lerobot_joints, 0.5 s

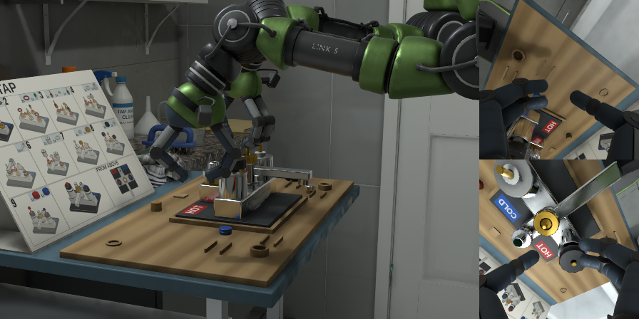R joints -41 10 93 -38 -87 -113, 478 33 151, 0 -1 -100, -87 49 -1, 49, tips 0 -34 131, 12 33 132, -12 33 132. L joints -2 -8 109 -21 -67 -147, 470 247 129, -1 0 -100, 87 49 -1, 26, tips 0 22 129, 12 -22 131, -12 -21 130. Torso joints 821. Base. Camera 52 1174 379, 34 -92 -21, -94 -35 0
{"right_j1.pos": -40.9, "right_j2.pos": 9.5, "right_j3.pos": 92.5, "right_j4.pos": -37.9, "right_j5.pos": -87.3, "right_j6.pos": -112.8, "right_grip.pos": 39, "right_thumb_x.pos": 0.0, "right_thumb_y.pos": -33.6, "right_thumb_z.pos": 130.6, "right_index_x.pos": 11.5, "right_index_y.pos": 32.5, "right_index_z.pos": 131.8, "right_middle_x.pos": -11.5, "right_middle_y.pos": 32.7, "right_middle_z.pos": 131.7, "left_j1.pos": -1.9, "left_j2.pos": -8.1, "left_j3.pos": 108.9, "left_j4.pos": -21.3, "left_j5.pos": -67.0, "left_j6.pos": -146.9, "left_grip.pos": 21, "left_thumb_x.pos": 0.0, "left_thumb_y.pos": 22.1, "left_thumb_z.pos": 129.0, "left_index_x.pos": 11.5, "left_index_y.pos": -21.8, "left_index_z.pos": 130.9, "left_middle_x.pos": -11.5, "left_middle_y.pos": -21.2, "left_middle_z.pos": 130.3, "t1.pos": 821.0, "forward.pos": 0.0, "left.pos": 0.0, "turn_left.pos": 0.0}

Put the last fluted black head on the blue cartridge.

{"right_j1.pos": -25.4, "right_j2.pos": -2.7, "right_j3.pos": 103.3, "right_j4.pos": -31.7, "right_j5.pos": -75.6, "right_j6.pos": -127.2, "right_grip.pos": 39, "right_thumb_x.pos": 0.0, "right_thumb_y.pos": -33.8, "right_thumb_z.pos": 130.7, "right_index_x.pos": 11.5, "right_index_y.pos": 32.6, "right_index_z.pos": 132.4, "right_middle_x.pos": -11.5, "right_middle_y.pos": 33.2, "right_middle_z.pos": 132.2, "left_j1.pos": -11.8, "left_j2.pos": -8.3, "left_j3.pos": 98.0, "left_j4.pos": -14.9, "left_j5.pos": -52.2, "left_j6.pos": -156.6, "left_grip.pos": 21, "left_thumb_x.pos": 0.0, "left_thumb_y.pos": 22.0, "left_thumb_z.pos": 129.1, "left_index_x.pos": 11.5, "left_index_y.pos": -21.9, "left_index_z.pos": 131.0, "left_middle_x.pos": -11.5, "left_middle_y.pos": -20.9, "left_middle_z.pos": 129.6, "t1.pos": 821.0, "forward.pos": 0.0, "left.pos": -0.1, "turn_left.pos": 0.0}
